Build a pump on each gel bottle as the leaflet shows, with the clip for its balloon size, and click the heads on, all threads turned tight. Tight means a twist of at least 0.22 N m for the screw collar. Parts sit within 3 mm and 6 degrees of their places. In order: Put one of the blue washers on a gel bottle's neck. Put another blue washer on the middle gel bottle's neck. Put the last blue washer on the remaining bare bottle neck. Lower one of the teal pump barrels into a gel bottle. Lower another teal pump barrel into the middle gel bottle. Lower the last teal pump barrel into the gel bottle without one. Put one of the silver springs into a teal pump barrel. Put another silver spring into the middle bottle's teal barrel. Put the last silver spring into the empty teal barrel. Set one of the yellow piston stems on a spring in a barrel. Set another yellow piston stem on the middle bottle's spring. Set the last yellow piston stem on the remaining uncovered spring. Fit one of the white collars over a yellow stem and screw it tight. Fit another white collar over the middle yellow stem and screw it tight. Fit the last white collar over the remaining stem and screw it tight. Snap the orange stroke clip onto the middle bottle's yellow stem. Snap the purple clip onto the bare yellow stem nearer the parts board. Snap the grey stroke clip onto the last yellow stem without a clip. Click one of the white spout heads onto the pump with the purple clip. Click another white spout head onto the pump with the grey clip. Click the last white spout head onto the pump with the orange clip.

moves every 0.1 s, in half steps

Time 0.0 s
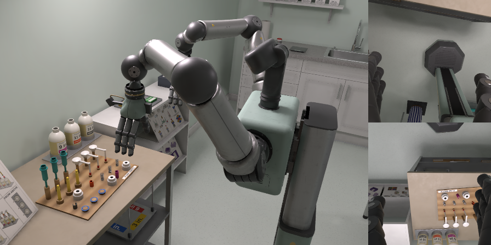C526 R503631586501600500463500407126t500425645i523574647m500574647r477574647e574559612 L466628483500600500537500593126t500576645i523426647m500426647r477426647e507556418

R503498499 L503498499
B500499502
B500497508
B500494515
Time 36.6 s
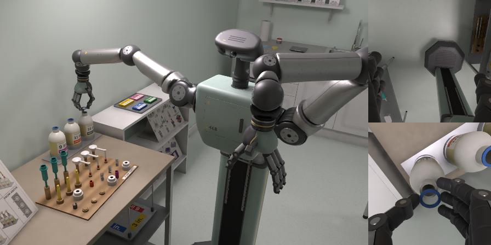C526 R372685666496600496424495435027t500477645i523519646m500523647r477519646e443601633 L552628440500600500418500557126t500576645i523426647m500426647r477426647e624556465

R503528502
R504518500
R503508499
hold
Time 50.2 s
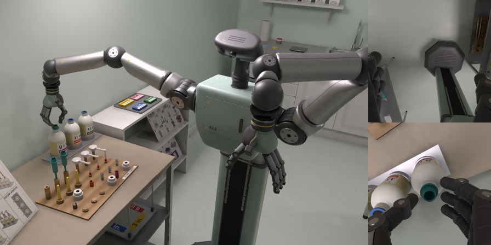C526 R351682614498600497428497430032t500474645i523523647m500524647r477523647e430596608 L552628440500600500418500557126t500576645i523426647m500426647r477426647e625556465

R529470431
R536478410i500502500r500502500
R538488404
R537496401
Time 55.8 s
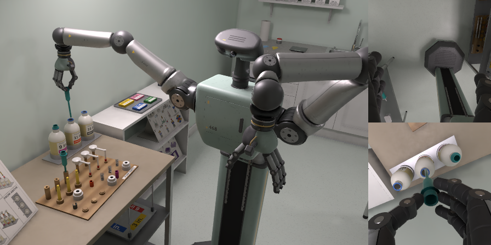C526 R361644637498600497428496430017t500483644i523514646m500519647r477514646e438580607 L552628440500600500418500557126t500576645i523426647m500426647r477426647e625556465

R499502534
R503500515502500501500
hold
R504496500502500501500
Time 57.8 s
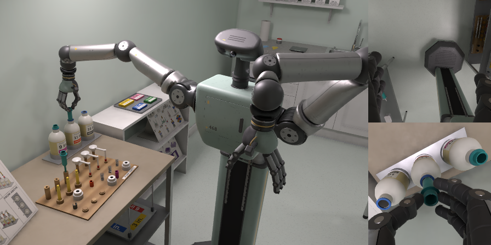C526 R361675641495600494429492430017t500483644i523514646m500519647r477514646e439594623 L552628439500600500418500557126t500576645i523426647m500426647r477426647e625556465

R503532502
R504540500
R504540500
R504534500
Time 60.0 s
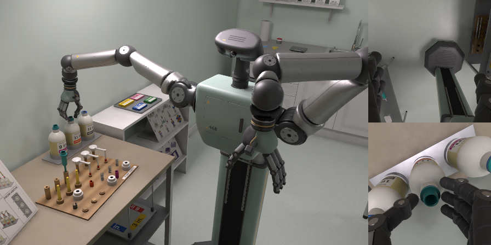C526 R362687641495600494429492430031t500475645i523523647m500524647r477523647e439600627 L552628440500600500418500557126t500576645i523426647m500426647r477426647e625556465

R503486502504500498500
R504474498507500495500
R505468487505500496500
R509466473t500498500i500502500m500501499r500502500
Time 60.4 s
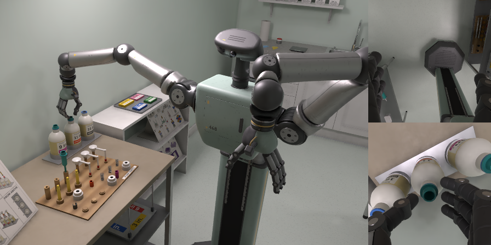C526 R362682639498600497428496430032t500475645i523524647m500524647r477524647e437598624 L552628439500600500418500557126t500576645i523426647m500426647r477426647e625556465

R514466448e514466499
R520474422500500500500t500498500m500502500e520466505
R523484405
R525492399
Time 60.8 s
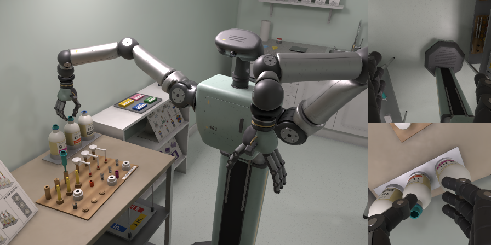C526 R366678621498600498428497430035t500473645i523526647m500526647r477526647e441591625 L552628440500600500418500557126t500576645i523426647m500426647r477426647e625556465

R523498398e505480491
R523502398e500480484
R524504400
R523506398
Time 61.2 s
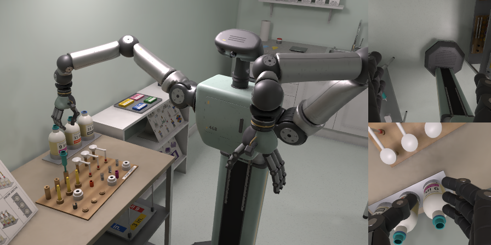C526 R370679598498600498428497430035t500473645i523526647m500526647r477526647e442588623 L552628439500600500418500557126t500576645i523426647m500426647r477426647e625556465

R523506398
R523506398
R521506397
R520506398
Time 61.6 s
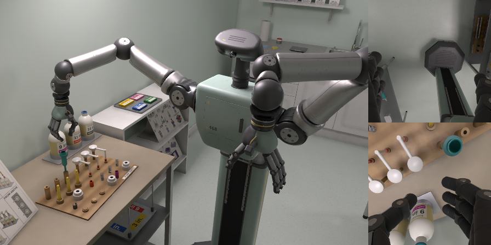C526 R374681575498600498428497430035t500473645i523526647m500526647r477526647e437590618 L552628440500600500418500557126t500576645i523426647m500426647r477426647e625556465

R520504407
R519504421
R516504442
R510502467
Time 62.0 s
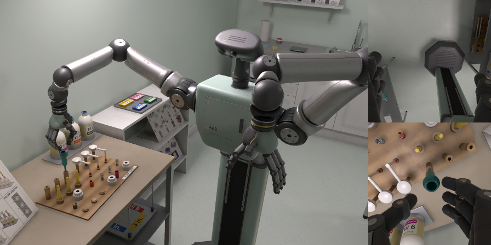C526 R377682560498600498428497430035t500473645i523526647m500526647r477526647e433589609 L552628439500600500418500557126t500576645i523426647m500426647r477426647e625556465

R505500487
hold
R502498501
hold
hold
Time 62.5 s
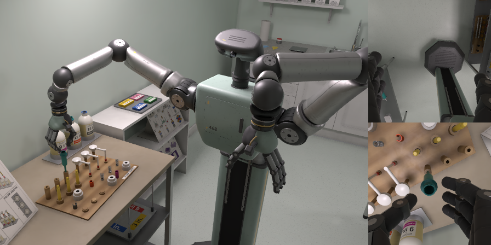C526 R377683559498600497428497430035t500473645i523526647m500526647r477526647e433589608 L552628440500600500418500557126t500576645i523426647m500426647r477426647e625556465

R502506501
R502516501
R503522502
R504520500501500503500t500501500i500498500m500498500r500498500
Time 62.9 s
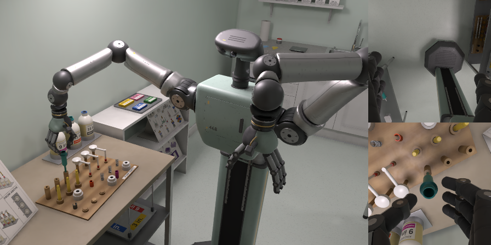C526 R377686559498600497428497430035t500473645i523526647m500526647r477526647e432591608 L552628440500600500418500557126t500576645i523426647m500426647r477426647e625556465

R504520500t500505500i500495500m500494500r500495500
R502516501t500508500i500495500m500491500r500495500
R502508501t500505500i500495500m500495500r500495500
Rt500505500i500495500m500495500r500495500
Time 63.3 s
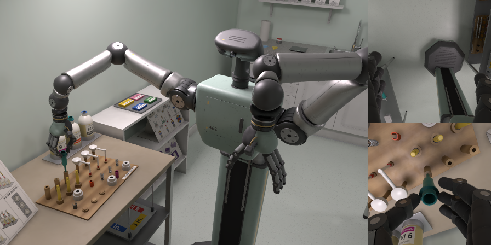C526 R377690559497600498428496430023t500478645i523521647m500519647r477521647e431593608 L552628440500600500418500557126t500576645i523426647m500426647r477426647e625556465

Rt500504500i500495500m500496500r500495500
R504496500t500503499i500499499m500498499r500499499
Rt500506498i500498499m500496499r500498499
hold
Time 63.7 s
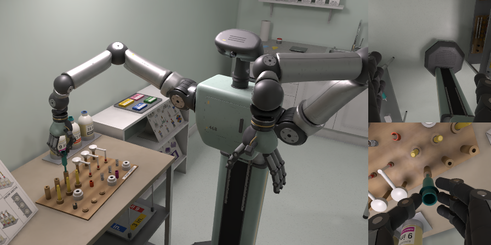C526 R377690559497600498428496430019t500481645i523517646m500518647r477517646e432593608 L552628440500600500418500557126t500576645i523426647m500426647r477426647e625556465

Ri500498500m500495499r500498500
R503484502498500499500
R503466502m500494498
R503440502i500499500r500499500
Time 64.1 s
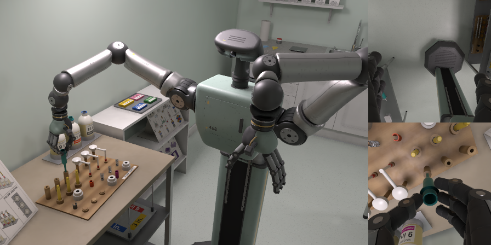C526 R377687559498600497428496430018t500482644i523515646m500518647r477515646e432592609 L552628440500600500418500557126t500576645i523426647m500426647r477426647e625556465

R503418502e518452485
R504412505t500505499e526438480
R505412515e530440485
R502426543501502498500m500494498e535450500
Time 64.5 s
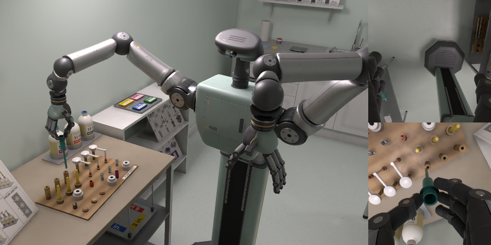C526 R377669560497600497428496430017t500482644i523515646m500518647r477515646e438580608 L552628439500600500418500557126t500576645i523426647m500426647r477426647e625556465

R499440573501504498500i500499500m500493498r500499500e539458513
R498454594500504500500e537472528
R499464604500504500500
R498472610
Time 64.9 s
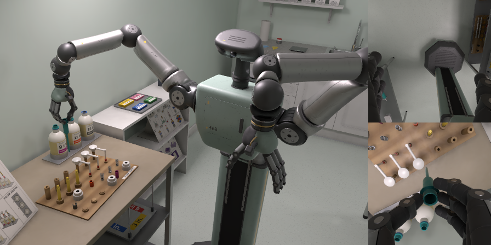C526 R377658579498600497426496433017t500483644i523514646m500518647r477514646e446574614 L552628440500600500418500557126t500576645i523426647m500426647r477426647e625556465

R497476607502504501500
R498478606503506499500
R497480607
R497480607502504501500
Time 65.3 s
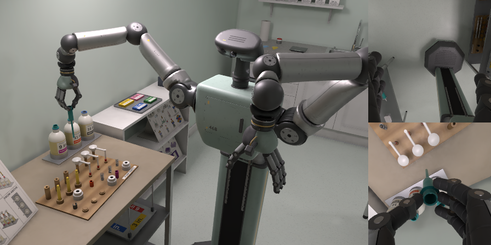C526 R375654603498600497424496435017t500483644i523514646m500518647r477514646e451573620 L552628440500600500418500557126t500576645i523426647m500426647r477426647e625556465

R498480610502506501500
R499480608
R498482606500504500500
R497482607500506500500e488500488
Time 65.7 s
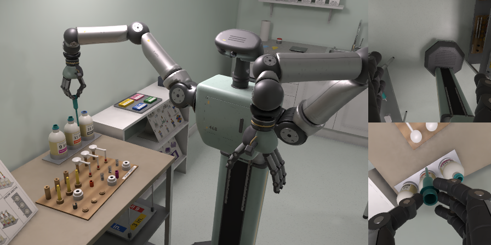C526 R374649627497600497422496438017t500483644i523514646m500518647r477514646e453573622 L552628440500600500418500557126t500576645i523426647m500426647r477426647e625556465

R497484607
R497482607503504499500
R497484605502504501500
R497484600502504501500
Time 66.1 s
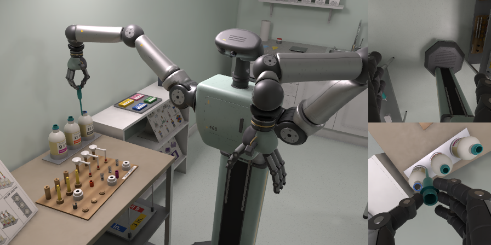C526 R373646650497600497420496440017t500483644i523514646m500518647r477514646e446576618 L552628440500600500418500557126t500576645i523426647m500426647r477426647e625556465

R499488590
R500492567
R502498540
R504498516
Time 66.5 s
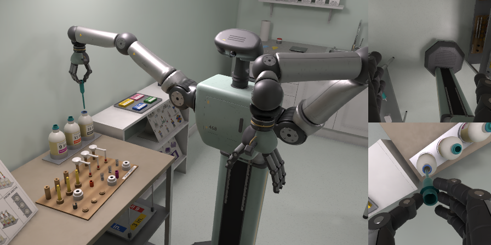C526 R372645665498600497420497441017t500483644i523514646m500518647r477514646e440584618 L552628440500600500418500557126t500576645i523426647m500426647r477426647e625556465

R504498505
hold
R504498500
R504500500
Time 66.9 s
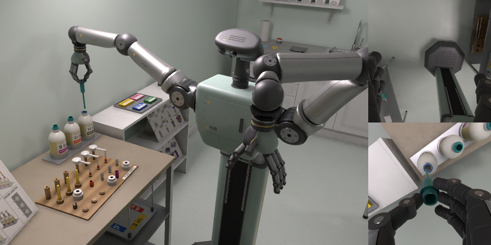C526 R372644666498600498420497441017t500483644i523514646m500518647r477514646e440585618 L552628439500600500418500557126t500576645i523426647m500426647r477426647e625556465

R502510501498502503500
R502524501497502505500
R503544499
R504562500
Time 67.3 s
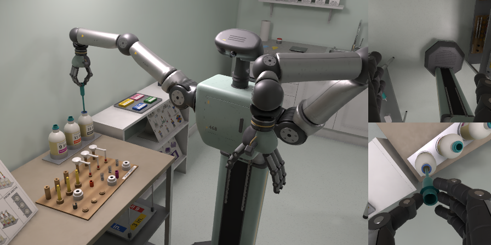C526 R372650666495600496419494442017t500483644i523514646m500518647r477514646e442586621 L552628440500600500418500557126t500576645i523426647m500426647r477426647e625556465

R504580500
R503584499
R503572499
R503550499
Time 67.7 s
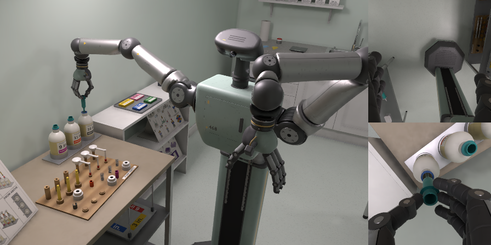C526 R372668666495600496419494441017t500483644i523514646m500518647r477514646e443592629 L552628440500600500418500557126t500576645i523426647m500426647r477426647e625556465

R504536500500500500500
R505532499
R504534500
R504538500
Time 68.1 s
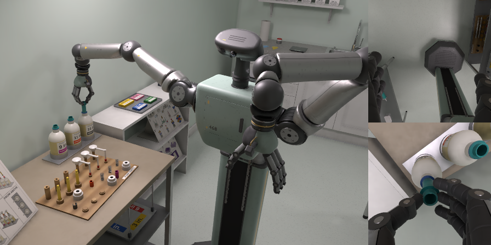C526 R372676666496600496419494441017t500483644i523514646m500518647r477514646e444596631 L552628439500600500418500557126t500576645i523426647m500426647r477426647e625556465

R504540500
R504538500
R504530500
R505520499
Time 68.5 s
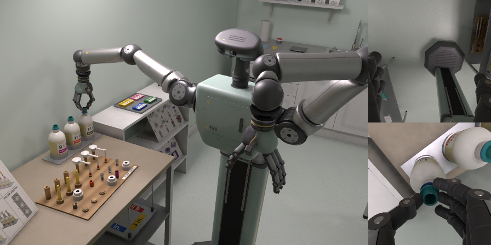C526 R372685666496600496419494442017t500483644i523514646m500518647r477514646e444600634 L552628440500600500418500557126t500576645i523426647m500426647r477426647e625556465

R504510500
hold
hold
hold
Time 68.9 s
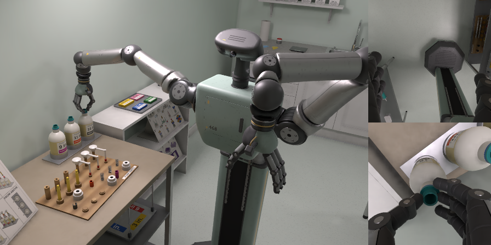C526 R373687666496600496419494441017t500483644i523514646m500518647r477514646e444601635 L552628440500600500418500557126t500576645i523426647m500426647r477426647e625556465

Rt500502500m500496499
Rt500501500m500499500
Rt500499500i500501500m500501500r500501500
hold
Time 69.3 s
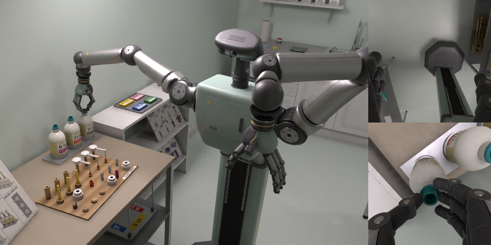C526 R373687666496600496419494441019t500482645i523514646m500519647r477514646e444601635 L552628440500600500418500557126t500576645i523426647m500426647r477426647e625556465

Rt500499500i500502500m500501500r500502500
Rt500498500i500502500m500501500r500502500
Rt500495500i500506500m500505500r500506500
Rt500494500i500508501r500508501
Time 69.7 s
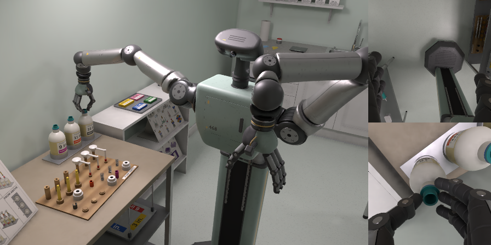C526 R373687666496600496419494441023t500480645i523517646m500521647r477517646e444601635 L552628440500600500418500557126t500576645i523426647m500426647r477426647e625556465

hold
Rm500501499
Rt500498500i500502500r500502500
hold
R504490500
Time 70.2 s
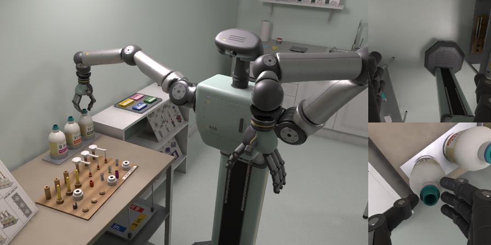C526 R373687666496600496419494441031t500475645i523523647m500524646r477523647e444601635 L552628440500600500418500557126t500576645i523426647m500426647r477426647e625556465

R504480500504500498500
R506472494
R507468483
R517474463500498500500
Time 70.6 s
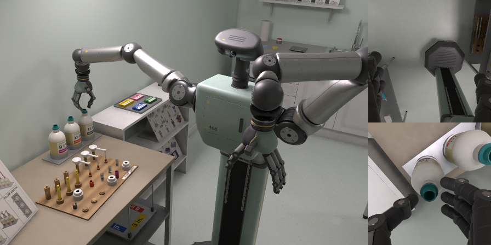C526 R373682664497600498419496441031t500474645i523524647m500524646r477524647e445597633 L552628440500600500418500557126t500576645i523426647m500426647r477426647e625556465

R529484438t500504499i500498500m500499500r500498500e544460524
R541496418500498500500t500501500i500499500r500499500
R546508409500496500500t500501500
R545516408t500504499i500498500m500498500r500498500
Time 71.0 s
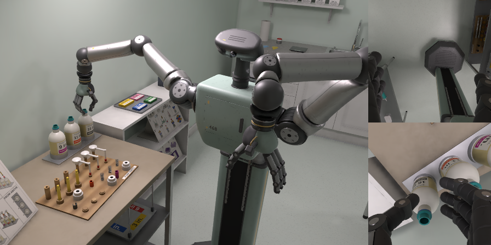C526 R381681647497600498420496440029t500476645i523523647m500523646r477523647e456591640 L552628440500600500418500557126t500576645i523426647m500426647r477426647e625556465

R546522409498496499500t500499500i500499500m500501500r500499500
R547526407498496499500t500503500i500498500m500499500r500498500
R546524409500496500500t500500501i500499500r500499500
R548524410500496500500i500500501r500500501
